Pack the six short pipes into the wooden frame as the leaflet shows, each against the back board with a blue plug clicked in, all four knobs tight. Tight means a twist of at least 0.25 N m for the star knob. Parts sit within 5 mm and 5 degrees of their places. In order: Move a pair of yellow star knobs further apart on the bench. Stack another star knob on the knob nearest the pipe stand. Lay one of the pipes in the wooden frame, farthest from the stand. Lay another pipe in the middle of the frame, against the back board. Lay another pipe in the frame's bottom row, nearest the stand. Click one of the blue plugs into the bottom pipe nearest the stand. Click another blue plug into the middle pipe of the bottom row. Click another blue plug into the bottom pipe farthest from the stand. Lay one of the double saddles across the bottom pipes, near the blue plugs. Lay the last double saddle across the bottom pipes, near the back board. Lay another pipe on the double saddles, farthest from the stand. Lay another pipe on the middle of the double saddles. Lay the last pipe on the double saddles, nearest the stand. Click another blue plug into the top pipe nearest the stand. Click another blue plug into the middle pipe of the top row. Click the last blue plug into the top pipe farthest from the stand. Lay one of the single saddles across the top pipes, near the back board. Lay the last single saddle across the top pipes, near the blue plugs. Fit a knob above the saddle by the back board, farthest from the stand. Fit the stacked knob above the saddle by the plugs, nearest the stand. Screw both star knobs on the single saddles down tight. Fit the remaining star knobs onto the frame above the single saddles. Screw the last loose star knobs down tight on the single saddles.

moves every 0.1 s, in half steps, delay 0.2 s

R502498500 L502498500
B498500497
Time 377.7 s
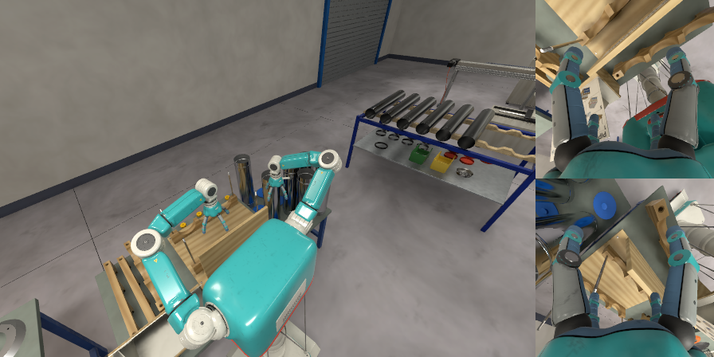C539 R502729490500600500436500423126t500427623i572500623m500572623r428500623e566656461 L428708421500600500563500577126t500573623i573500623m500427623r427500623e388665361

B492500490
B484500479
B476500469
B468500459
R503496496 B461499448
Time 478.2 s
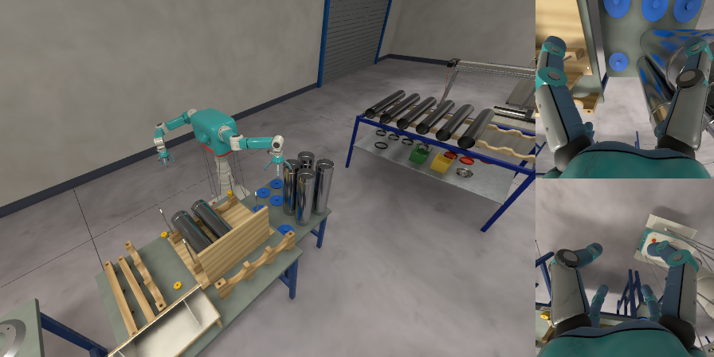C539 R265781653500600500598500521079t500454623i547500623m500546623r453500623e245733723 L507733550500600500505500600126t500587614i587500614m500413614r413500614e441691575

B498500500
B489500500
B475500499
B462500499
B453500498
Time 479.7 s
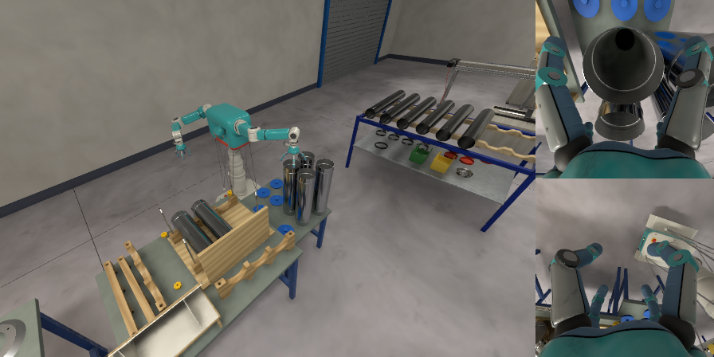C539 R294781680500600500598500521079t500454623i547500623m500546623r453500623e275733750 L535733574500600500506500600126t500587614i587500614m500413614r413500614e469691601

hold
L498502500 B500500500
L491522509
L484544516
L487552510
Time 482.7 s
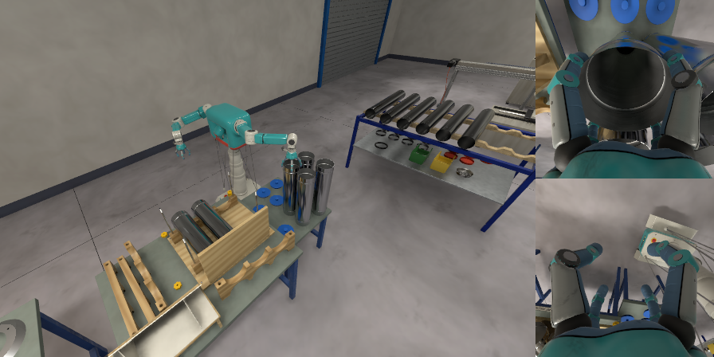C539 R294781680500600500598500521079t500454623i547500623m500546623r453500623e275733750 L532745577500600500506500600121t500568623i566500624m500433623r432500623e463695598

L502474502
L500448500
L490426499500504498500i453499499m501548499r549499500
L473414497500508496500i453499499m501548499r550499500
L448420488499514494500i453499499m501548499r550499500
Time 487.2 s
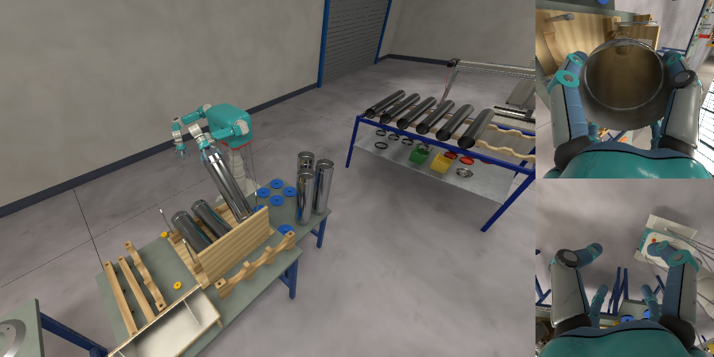C539 R294781680500600500598500521079t500454623i547500623m500546623r453500623e275733750 L399705549548570447586450510121t500568623i566500623m500433624r432500623e371716631

Lt502479503i452496499m506550498r546496500
Lt502479504i451496499m506550499r546496501
Lt502479504i452496499m506550499r546496501
L502490504t502479504i452496499m506550499r546496501
L503490506t502479504i452496499m506550499r545496501
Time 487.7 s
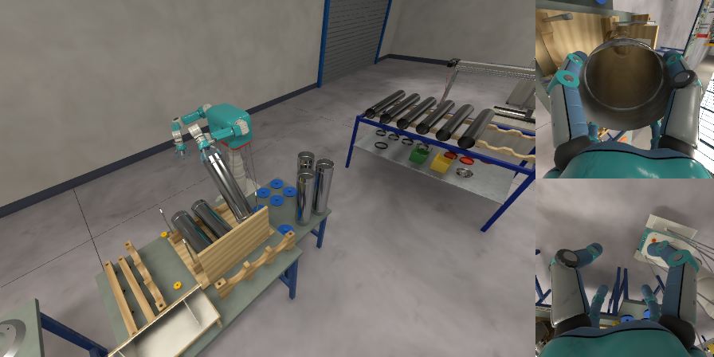C539 R294781680500600500598500521079t500454623i547500623m500546623r453500623e275733750 L399705550548570447586449510121t500569623i567500623m500433624r432500624e371716631

Lt502480504i452496499m507550499r545496501
Lt502480504i452496499m507550499r545496501
Lt502480504i452496499m507550499r545495501
Lt502480504i452496499m507551499r545495501
Lt502480503i452496499m507551498r545495501e503508494
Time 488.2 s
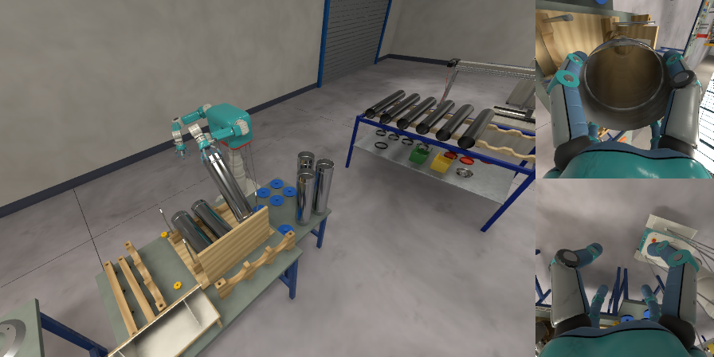C539 R294781680500600500598500521079t500454623i547500623m500546623r453500623e275733750 L399705550548570447586449510122t500569623i567500623m500433624r432500624e371716631

Lt502480503i452495499m507551498r544495501e512520482
L500490504491500493500t502480503i452495499m507551498r544495501e518532470
Lt502480503i452495499m507551498r544495501e527544458
L502498500t502480503i452495499m507551498r544495501e522538469
L500522498491500493500t502480504i451495499m507551498r544495501e514546486
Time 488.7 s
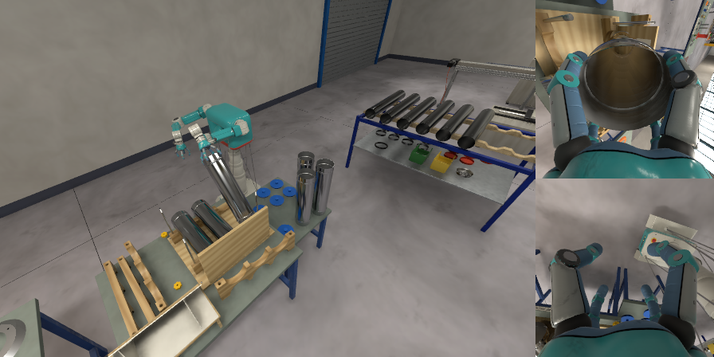C539 R294781680500600500598500521079t500454623i547500623m500546623r453500623e275733750 L399704550548570447585449511121t500569623i567500623m500434624r432500624e374721627

L501546496491500491500t502481504i451495499m508551498r544495501
L502562498491500489500t502481504i451495499m508551498r543495501
L500562500489500489500t502481503i452495499m508551498r543495501
L499558504t502481503i452495499m508551498r543495501
L495556511489500491500t502481503i452495499m508551498r543495501
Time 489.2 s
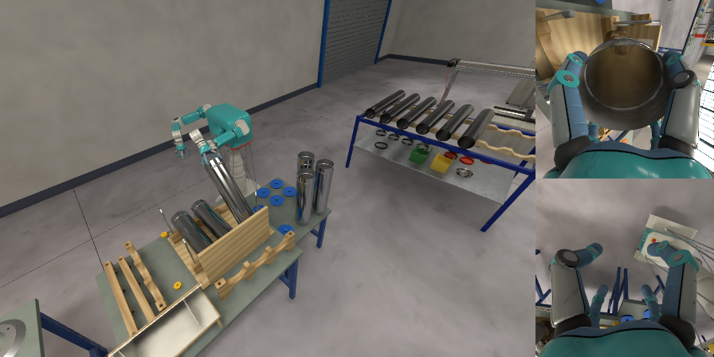C539 R294781680500600500598500521079t500454623i547500623m500546623r453500623e275733750 L399717548550567445584447512121t500569623i567500623m500433624r432500624e377735628

L485566524486500486500t502481504i451495499m508551498r543495502
L472576536482500482500t502481504i452495499m508552498r542495502
L466586538480500482500t502481504i451495499m508551498r542495502e516588566
L468588538478500483500t502481504i450495499m508551498r542495502e533590558
L472590538480500482500t502481504i451495499m508551498r542495502e556592541
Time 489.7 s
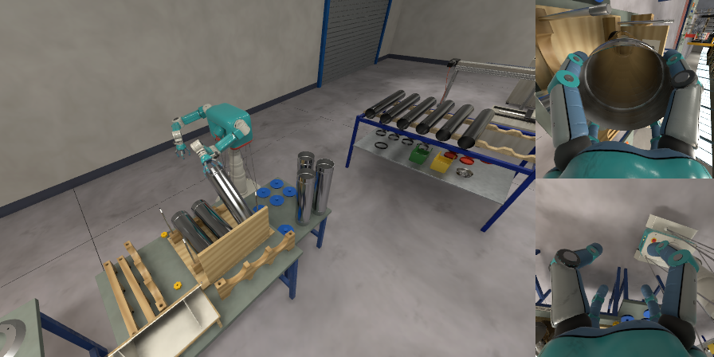C539 R294781680500600500598500521079t500454623i547500623m500546623r453500623e275733750 L395737553555557439579441517122t500569623i566500624m500434624r432500624e379755641

L474594535480500482500t502481504i452495499m509551498r542495502e562584533
L477598529480502482500t502481504i452495499m509551498r542495502e566574526
L481598525479502480500t502481504i452495499m509551498r542495502e558558525
L484600520479500480500t502481504i452495499m509551498r541495502e546542527
L488602516480500482500t502481504i452495499m509551498r541495502e537532520
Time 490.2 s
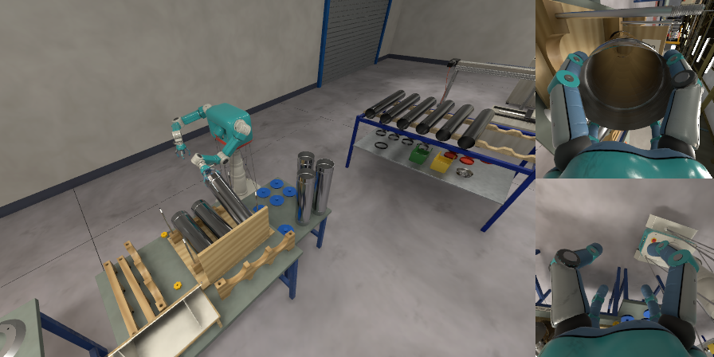C539 R294781680500600500598500521079t500454623i547500623m500546623r453500623e275733750 L387764562563535431569433529122t500569623i566500624m500434624r432500624e395777652

L493602511480502482500t502481504i452495499m509551498r541495502e533526508
L497600508479502480500t502481504i452495499m509551498r541495502e526516497
L499590504482502484500t503481504i452495499m509551498r541495502e516506486
L502576498484502486500t503481504i452495499m509551498r541495502e507498475
L509554493487500490500t503481504i452495499m509551498r541495502e503494473
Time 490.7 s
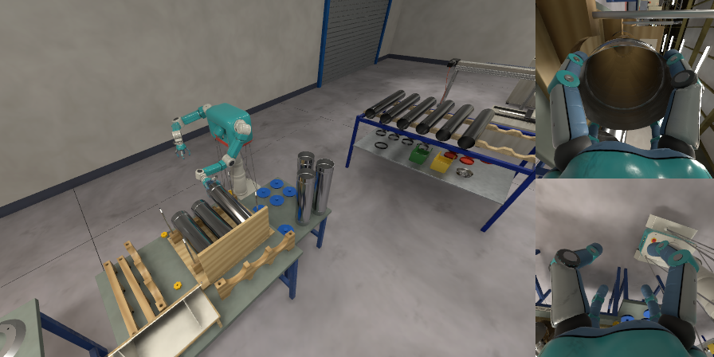C539 R294781680500600500598500521079t500454623i547500623m500546623r453500623e275733750 L385793566567509426556429542122t500569623i566500624m500434624r432500624e403782653

L513536488491500493500t503481504i452495499m509551498r541495502e503492477
L516516484496502497500t503481504i452495499m510551498r540495502e508498483
L518504482t503481504i452495499m510551498r540495502e511500489
Lt503481503i452495498m510551497r540495502e509502495
L507496495t503481503i451495498m510551497r540495502
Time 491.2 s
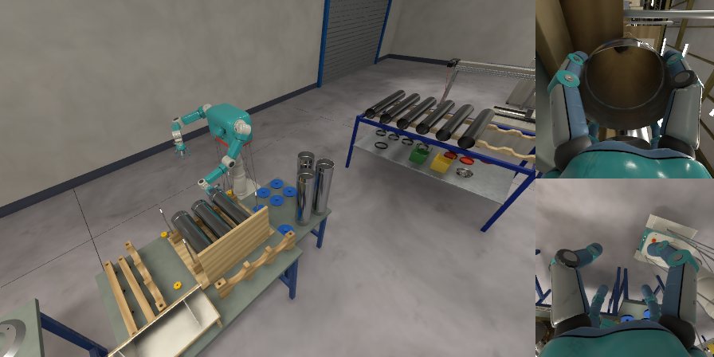C539 R294781680500600500598500521079t500454623i547500623m500546623r453500623e275733750 L387805563567498426551429548122t500569623i566500624m500434624r432500624e403781647

Lt503481503i451495498m510551497r540495502
Lt503481504i452495499m510551497r540495502
L507496495502500504500t502487504i464497502m504540502r530497504
Lt501495502i488499503m503513503r510499503
L506496497t500501500i501500500m500499500r500500501
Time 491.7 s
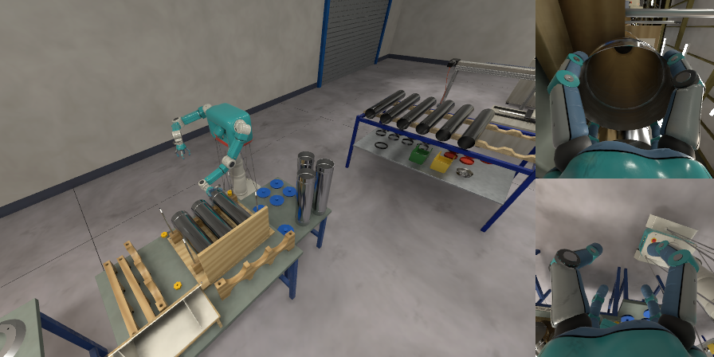C539 R294781680500600500598500521079t500454623i547500623m500546623r453500623e275733750 L387805563567499426551429548122t500569623i566500624m500434624r432500623e403781647

Lt500501500i502500500m500498500r498500500
L504496500t500503500i503500500m500498500r498500500
Lt500503500i503500501m500498501r498500500
L500496504t500511494i511500495m500489495r489500494
L492498513t500510495i512500494m500488494r488500493
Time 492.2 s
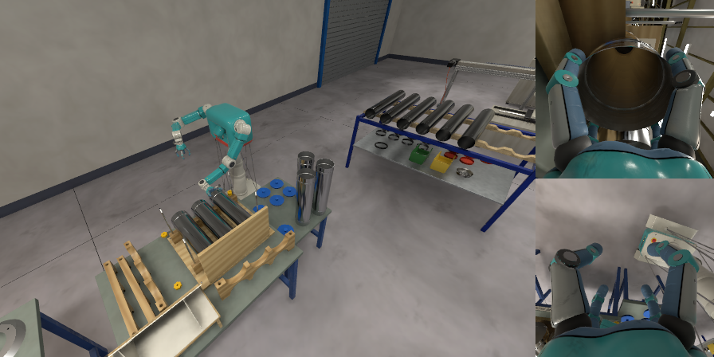C539 R294781680500600500598500521079t500454623i547500623m500546623r453500623e275733750 L388805562567499426552429548126t500574622i573500623m500428623r427500623e404781647

L484498520t500506496i509500494m500489493r491500495
L481498525t500501499i503500497m500496497r498500498
L483498522i499500500m500500499r501500501
L488496514m500502501
hold
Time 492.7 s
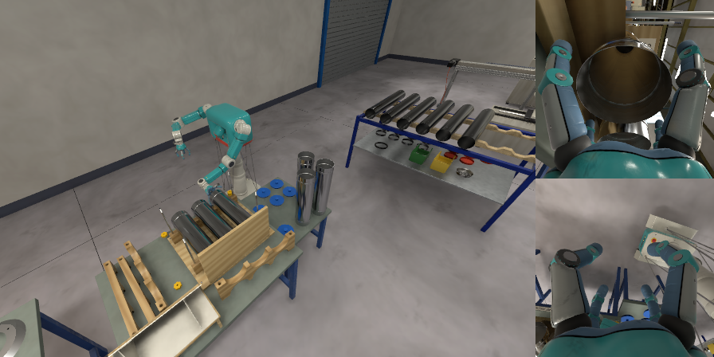C539 R294781680500600500598500521079t500454623i547500623m500546623r453500623e275733750 L384805567567500426552429547126t500582617i582500617m500417617r418500617e401780649

hold
L502498502
hold
hold
L500498500
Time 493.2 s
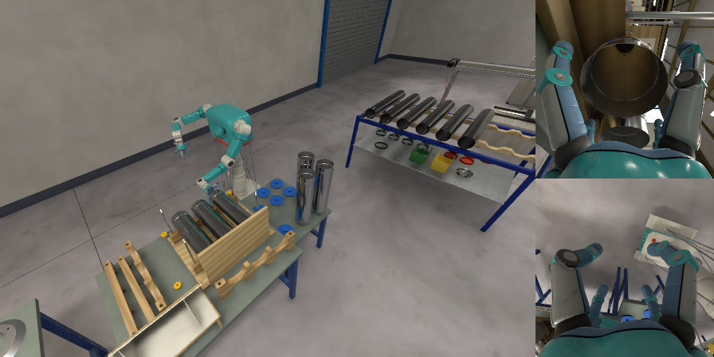C539 R294781680500600500598500521079t500454623i547500623m500546623r453500623e275733750 L383805568567500426552429547126t500582617i581500618m500418618r418500618e401780649

hold
L502498500
hold
hold
hold
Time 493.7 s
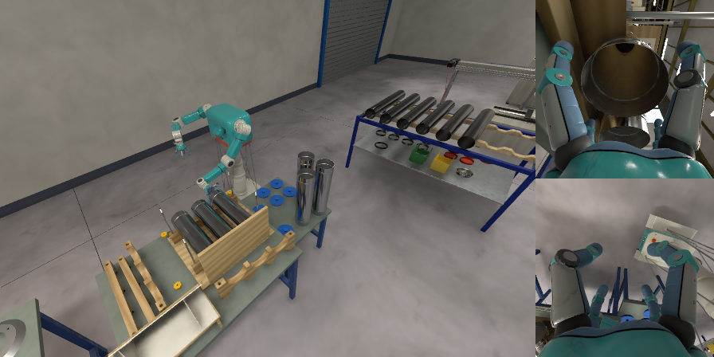C539 R294781680500600500598500521079t500454623i547500623m500546623r453500623e275733750 L383805567567500426552429547126t500582617i581500618m500418618r418500618e401780649

L517494526498510498500t500493505i493500505m500507505r511500505
L537486552492520497500t500489506i489500505m500511506r514500505
L551472568486526498500t500489505i488500505m500512505r513500504
L556462574484530500500t500491502i487500502m500513502r509500501
L564462575484528504500t500494500i488500500m500512500r513500500
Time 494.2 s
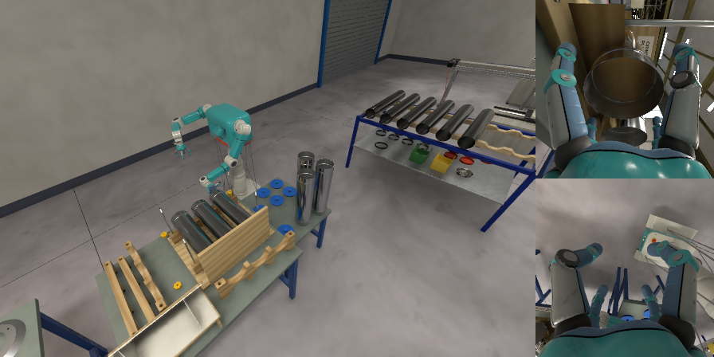C539 R294781680500600500598500521079t500454623i547500623m500546623r453500623e275733750 L389802576557495418557431544126t500572623i572500623m500427623r430500623e414790664

L573466571489524511500t500496500i488500500m500512500r512500500
L586480560496518519500t500496500i489500500m500512500r512500500
L595498549503512524500t500491500i488500500m500512500r513500500
L592516541507510527500t500490500i488500500m500512500r512500500
L586528540512510531500t500490500i490500500m500505500r505500500
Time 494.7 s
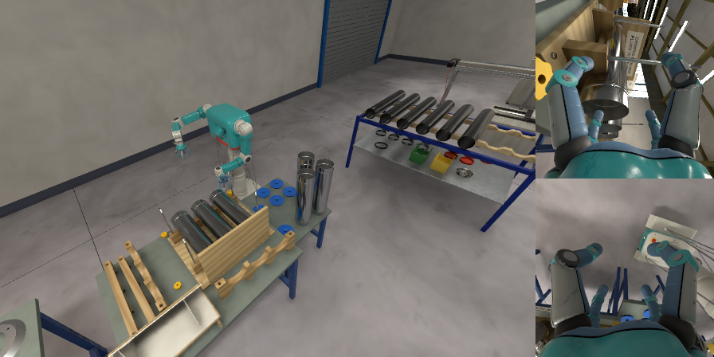C539 R294781680500600500598500521079t500454623i547500623m500546623r453500623e275733750 L407797592541496409573441535107t500564623i556500623m500444623r445500623e443794690

L578540545516510530500t500491500i495500500m500505500r505500500
L571548550518512530500t500491500i497500500m500504500
L563552555520512528500t500491500
L558556559521514526500t500496500i488500499m500511499r512500499
L554558564523514523500t500501500i499500500m500501500r501500500
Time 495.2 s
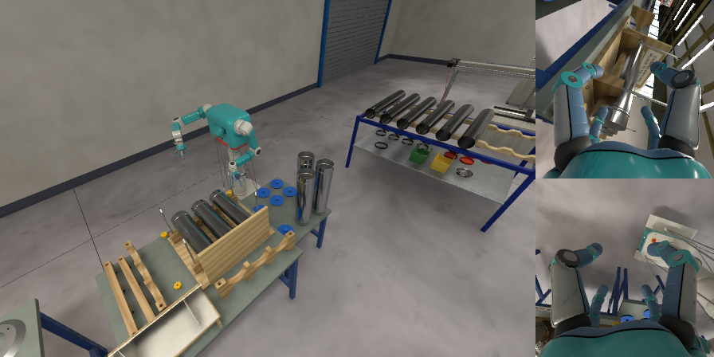C539 R294781680500600500598500521079t500454623i547500623m500546623r453500623e275733750 L430810607528522407591462518079t500547624i545500623m500454623r455500623e465785708

L553558568525514523500t500496500i495500500m500505500r504500500
L553556568527512523500t500498499i505500500m500496500r495500500
L553554568529512521500m500497500r496500500
L553550566530512518500
L554546564532510516500e569438502
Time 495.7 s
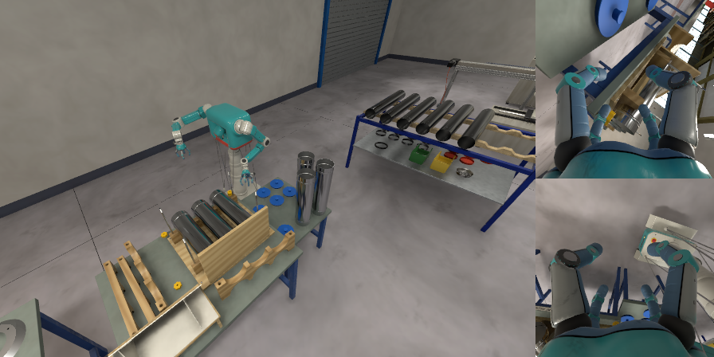C539 R294781680500600500598500521079t500454623i547500623m500546623r453500623e275733750 L445827626509549413598482499073t500544623i542500623m500457623r458500623e485768719

L556542560532508514500e569440487
L555540556534508512500e566444478
L559538549535506510500
L560536543537506507500
L561534537537504503500
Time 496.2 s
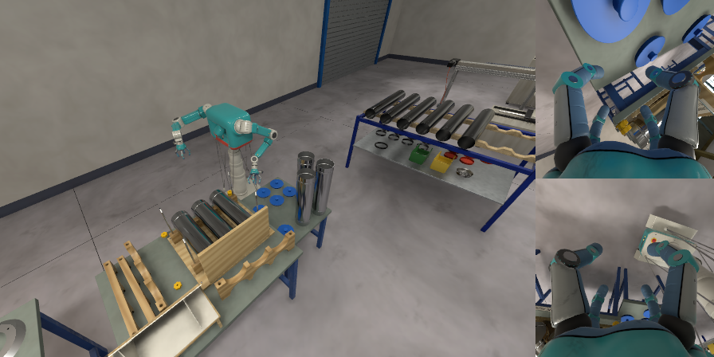C539 R294781680500600500598500521079t500454623i547500623m500546623r453500623e275733750 L460839643495574433599497489075t500544623i544500623m500456623r456500623e503752715

L564532530536502502500
L570528528538500501500
L574522525538498499500
L578516527538498497500e543446392
L584508530538498495500e534442381
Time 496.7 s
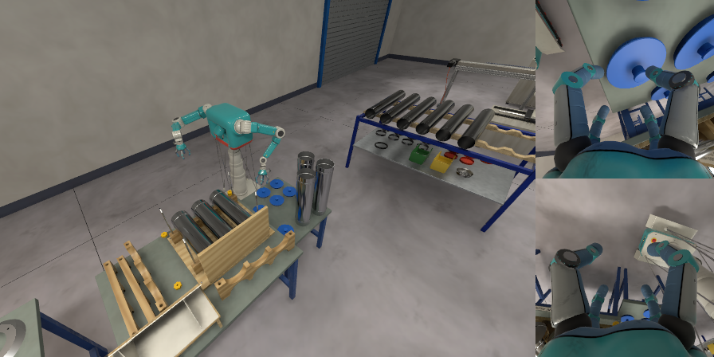C539 R294781680500600500598500521079t500454623i547500623m500546623r453500623e275733750 L477848651493591459599503488075t500544623i544500623m500456623r456500623e519739694

L589498531537496493500e521440374
L591488533535494494500e508442382
L582482530530494494500e498448403
L565482524524494495500e493462428
L538488513514496498500
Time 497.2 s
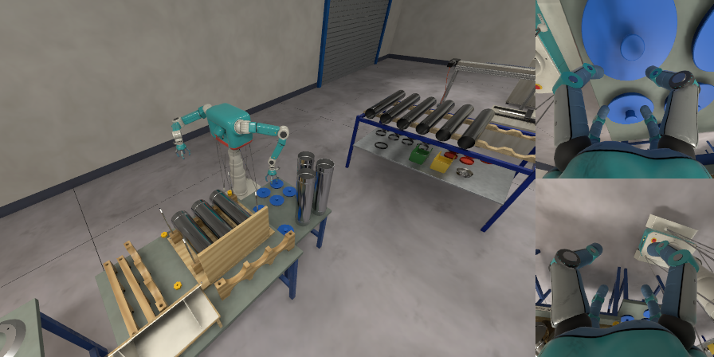C539 R294781680500600500598500521079t500454623i547500623m500546623r453500623e275733750 L502848660498600492600501493075t500544623i544500623m500456623r456500623e523724664

L513494504504500500500
hold
hold
hold
hold
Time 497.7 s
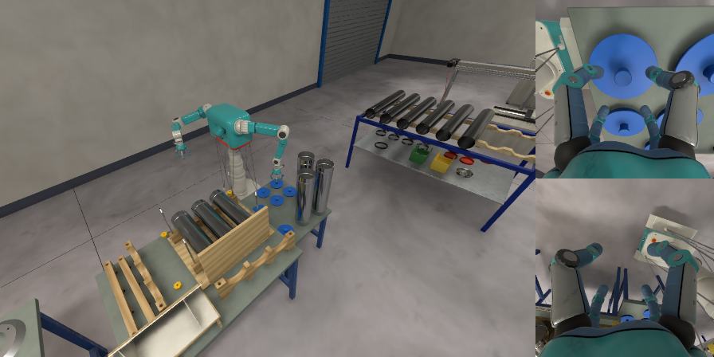C539 R294781680500600500598500521079t500454623i547500623m500546623r453500623e275733750 L509846663500600500600500495075t500544623i544500623m500456623r456500623e523721659

L498500498
L496500499
hold
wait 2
L500528504t500492500i492500500m500508500r508500500
L499556508t500488500i488500500m500512500r512500500
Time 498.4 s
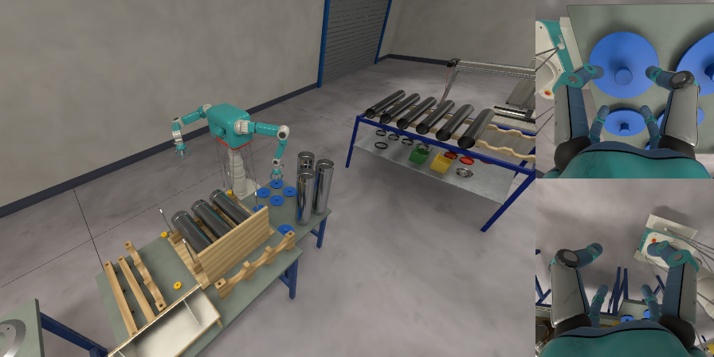C539 R294781680500600500598500521079t500454623i547500623m500546623r453500623e275733750 L508846663500600500600500495075t500544623i544500623m500456623r456500623e523722659

L499560506t500488500i488500500m500512500r512500500
L500550504t500489500i488500500m500512500r512500500
L498528502t500489500i488500500m500512500r512500500
L498508500t500489500i488500500m500512500r512500500
Lt500489500i488500500m500512500r512500500
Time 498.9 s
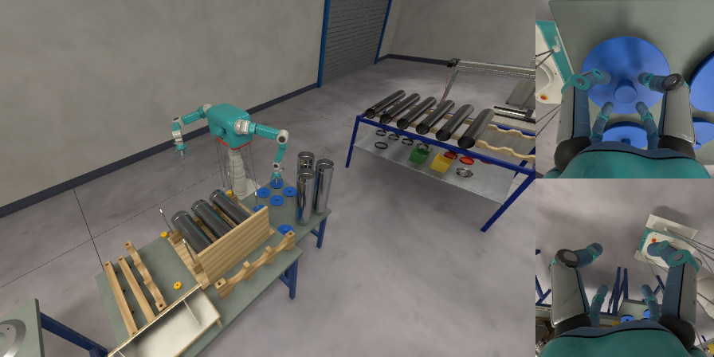C539 R294781680500600500598500521079t500454623i547500623m500546623r453500623e275733750 L508859664500600500600500494046t500529623i531500623m500470623r470500623e521735661

Lt500489500i488500500m500512500r512500500
Lt500496500i495500499m500504499r504500499
Lt500490494i486500492m500515491r516500491
Lt500481487i476500482m500526481r528500480
Lt500477484i471500478m500531476r533500475
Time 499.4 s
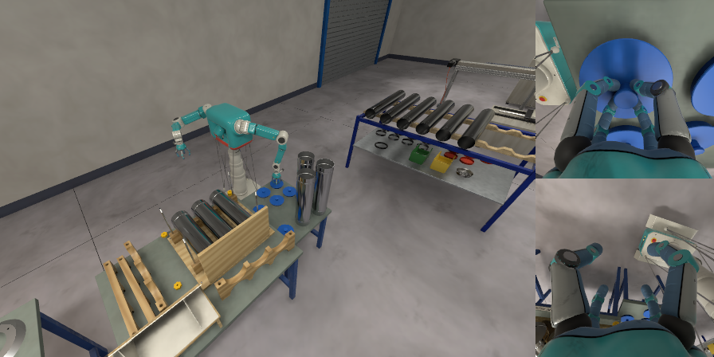C539 R294781680500600500598500521079t500454623i547500623m500546623r453500623e275733750 L508859664500600500600500494023t500519624i518500623m500482623r481500624e521735661

Li472500480m500529478
Li473500481m500529479r531500477
Lt500479486
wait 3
L504496500
hold
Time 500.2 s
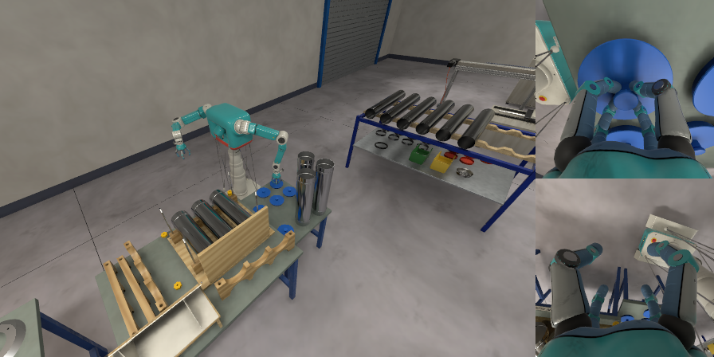C539 R294781680500600500598500521079t500454623i547500623m500546623r453500623e275733750 L508860664500600500600500494019t500517621i516500621m500484621r483500622e521735661

hold
hold
L492470499
L479442497500504498500
L459432491500508496500
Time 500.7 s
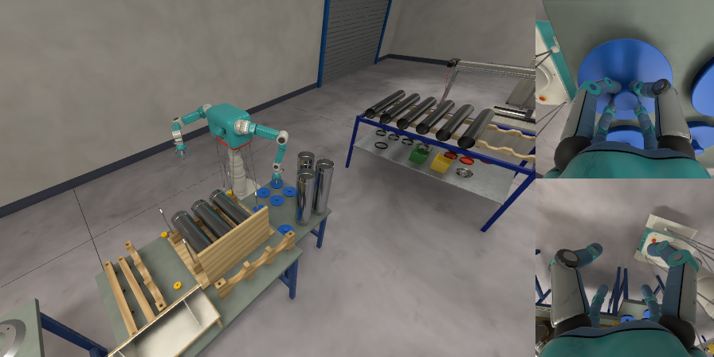C539 R295781680500600500598500521079t500454623i547500623m500546623r453500623e275733750 L507855664500600500600500494019t500517621i516500621m500484621r483500622e521732661

L436434484498508498500
L423440477492508499500e493472463
L418448472486510500500i474501482m499528480e486490455
L415454464480510500500e484500450
L416460458474506501500e488514469
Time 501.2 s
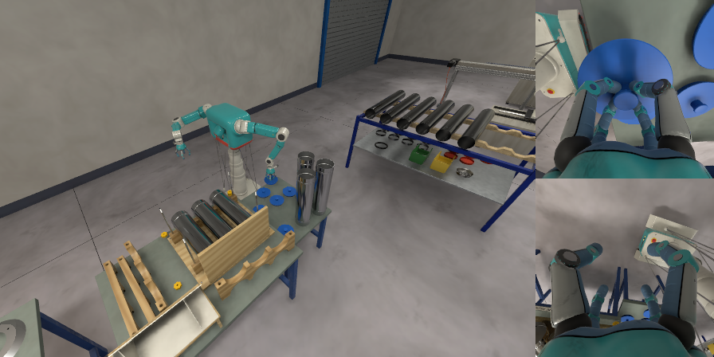C539 R294781680500600500598500521079t500454623i547500623m500546623r453500623e275733750 L488839657502600491599497486019t500517621i516500621m500484621r483500622e520723651

L424464457470504504500
L434466458466504504500
L442468457464502502500
L448470458464500502500
L450468458462498503500
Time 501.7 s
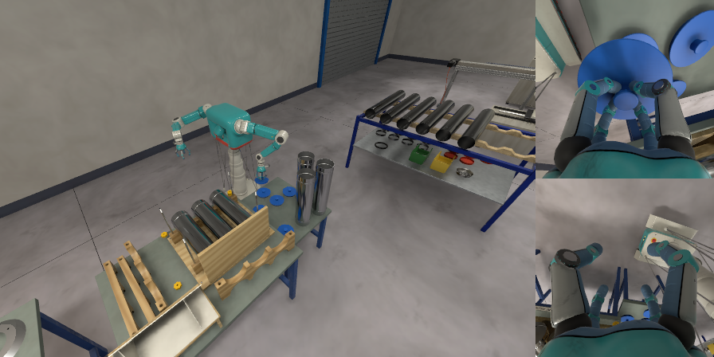C539 R294781680500600500598500521079t500454623i547500623m500546623r453500623e275733750 L468830644499592462598494483019t500517621i516500621m500484621r483500622e519729651

L454466457462498501500
L455464459464496500500m499528480r531501476
L454462457466494498500e487558524
L454458455465494496500e478564517
L452456454463494497500t500478486i474501483m499528481r531501477e474568521
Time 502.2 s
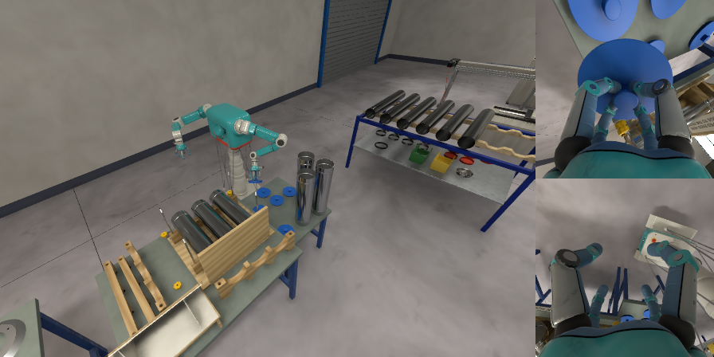C539 R294781680500600500598500521079t500454623i547500623m500546623r453500623e275733750 L456822633501576435599490489019t500517621i516500621m500484621r483500622e518744660

L450452452463492497500e467574526
L445446450465492494500e456578518
L441442451467490492500e446580501
L439440449469488492500e433582492
L435440450471488492500e421588510
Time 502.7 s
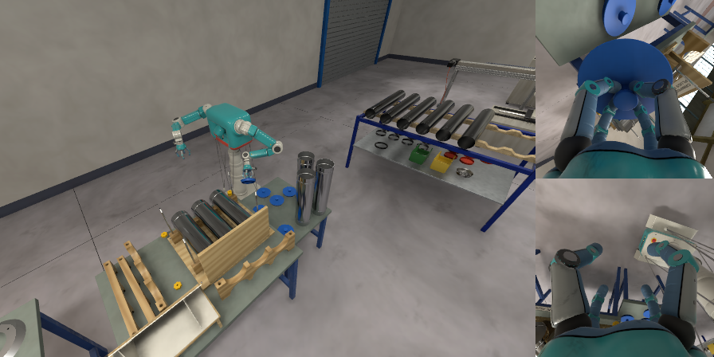C539 R294781680500600500598500521079t500454623i547500623m500546623r453500623e275733750 L440806617511548413598482502019t500517621i516500621m500484621r483500622e507764664

L434442452472488489500t500478485i474501483m499528480r531501476e405590532
L428446457474486489500e388588538
L422452459478486487500e374578524
L415462462482486484500e364564511
L409472465486484484500i474501483m499528480r531501476e360548493
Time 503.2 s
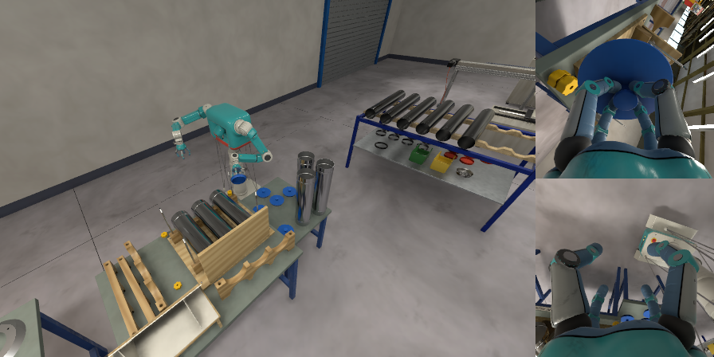C539 R294781680500600500598500521079t500454623i547500623m500546623r453500623e275733750 L419791604526525407594473520019t500517621i516500621m500484621r483500621e479788670

L406484469490484483500i474501483m499528480r531501476e360532491
L402496470494484481500i474501483m499528480r531501476e365516485
L403508466497484478500i474501483m499528480r531501476e369504482
L407518461499484476500i475501484m499528481r531501476e373492480
L412528459503484473500i475501484m499528481r531501476
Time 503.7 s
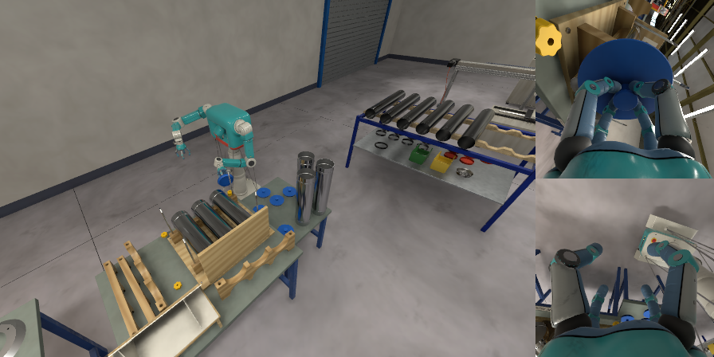C539 R294781680500600500598500521079t500454623i547500623m500546623r453500623e275733750 L395789595543512410585460535019t500517621i516500621m500484621r483500621e440795667

L418536456505484473500i475501484m499528481r531501476
L430542456507486475500i475501484m499528481r531501476
L443546461509488475500i475501484m499528481r531501476
L453544465511490476500i475501484m499528481r531501476
L462538470511492478500i475501484m499528481r531501476
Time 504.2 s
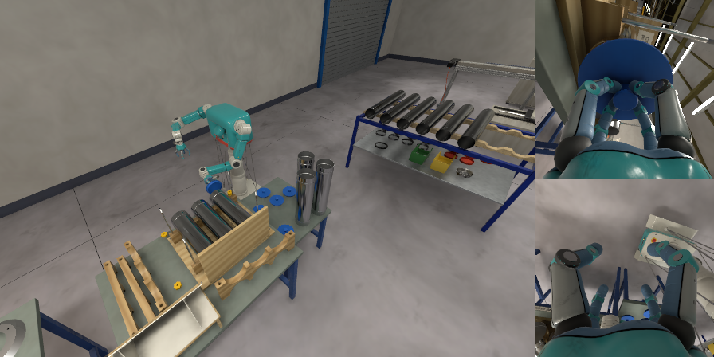C539 R294781680500600500598500521079t500454623i547500623m500546623r453500623e275733750 L374800584557502418566439544019t500517621i516500621m500484621r483500621e410786655

L477526481508496485500i475501484m499528481r531501476
Li475501484m499528481r531501476
L502500500502500500500i475501484m499528481r531501476
L502498502502500500500i475502484m499528481r532501476
Li475502484m499528481r532501476
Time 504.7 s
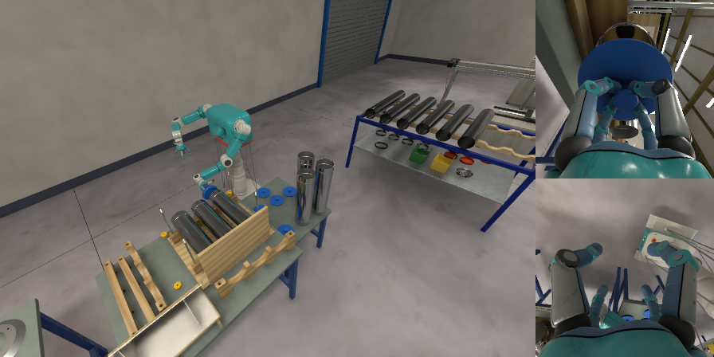C539 R294781680500600500598500521079t500454623i547500623m500546623r453500623e275733750 L369805579561500421556430543019t500517621i516500621m500484621r483500621e398778649

Li475502484m499528481r532501476
L513496492496498499500i475502484m499528481r532501476
L530496478491492495500i475502484m499528481r532501476
L538496469489490491500i475502484m499528481r532501475
L538496467489490491500i475502484m499528481r532501475
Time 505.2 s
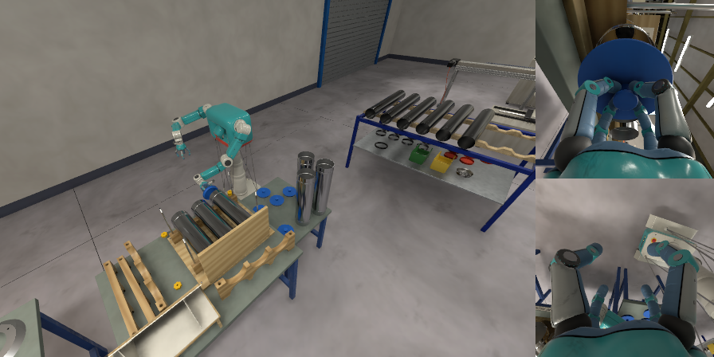C539 R294781680500600500598500521079t500454623i547500623m500546623r453500623e275733750 L372805577563497422554430547019t500517621i516500621m500484621r483500621e399778647

L533496472491492493500i475502484m499528481r532501475
L522496481i475502484m499528481r532501475
L511498491i475502484m499528481r532501475
L504504498i475502484m499528481r532502475
L502504500i475502484m499528481r532502475
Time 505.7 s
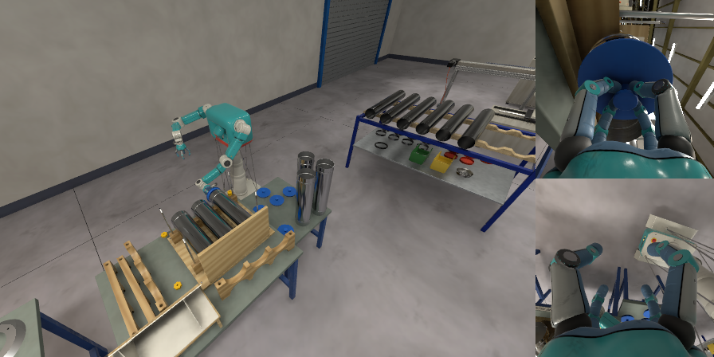C539 R294781680500600500598500521079t500454623i547500623m500546623r453500623e275733750 L379805570567488426547430554019t500517621i516500621m500484621r483500621e399775641

L500504502i475502484m499528481r532502475
L502502502502500504500i475502484m499528481r532502475
L506496497507500507500i475502484m499528481r532502475
L509492493509500509500i475502484m499527481r532502475
L509490493511500509500i475502484m499527481r532502475
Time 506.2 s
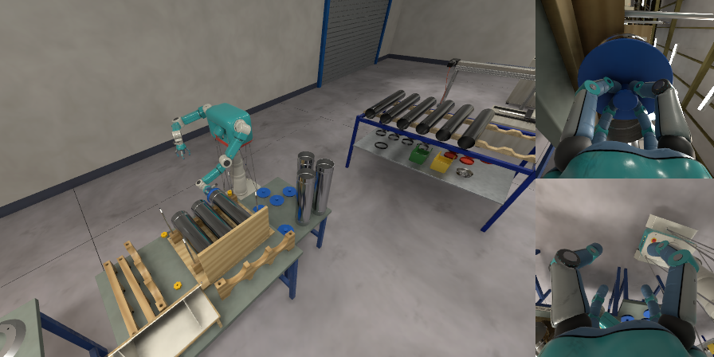C539 R294781680500600500598500521079t500454623i547500623m500546623r453500623e275733750 L380806570567492426549430552019t500517621i516500621m500484621r483500621e399776641

L509490493i475502485m499527482r532502475
L513492488502500502500i475502485m499527482r532502475
L516494484t500477484i475502485m499527482r532502475
L520494479i475502484m499526483r531502476
L521496477t500478486i472500479m500528480r530500478
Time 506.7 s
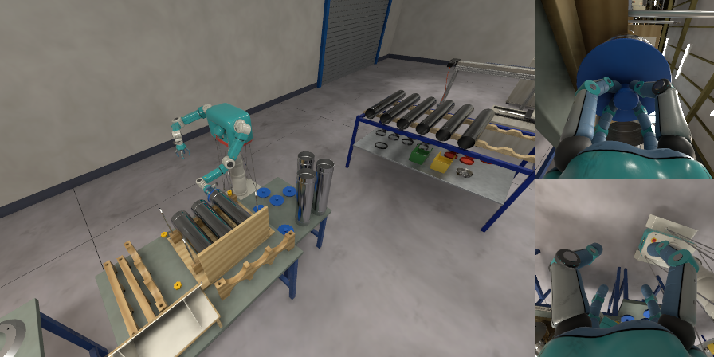C539 R294781680500600500598500521079t500454623i547500623m500546623r453500623e275733750 L381805568567500426553429547019t500518621i516500621m500485620r483500621e404779642

L527496470
L530496468
hold
Li472500482m500528483r530500481
hold
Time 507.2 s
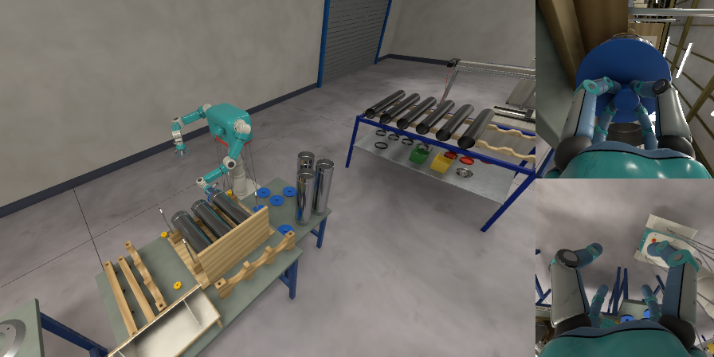C539 R294781681500600500598500521079t500454623i547500623m500546623r453500623e275733750 L382805568566501425554429546019t500518621i516500619m500485619r483500620e405780642

hold
L525496473
L518496480498498498500
L511498489
L503498496500500500500
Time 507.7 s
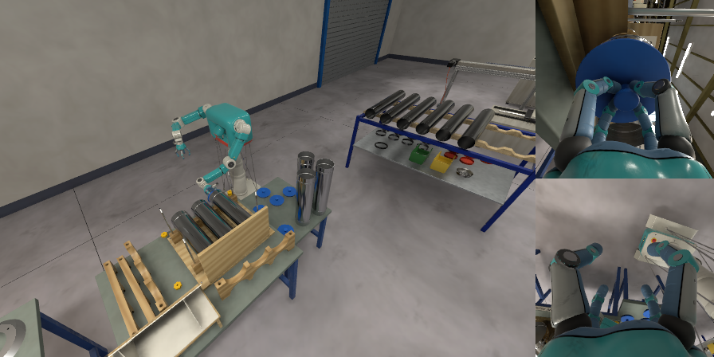C539 R294781681500600500598500521079t500454623i547500623m500546623r453500623e275733750 L382805568566501425553429546019t500518621i516500619m500485619r483500620e405780642

L493498505
L482496518500498500500
L475494527498496498500i472500481m500529480r531500479
L474494531
L481496525500498500500
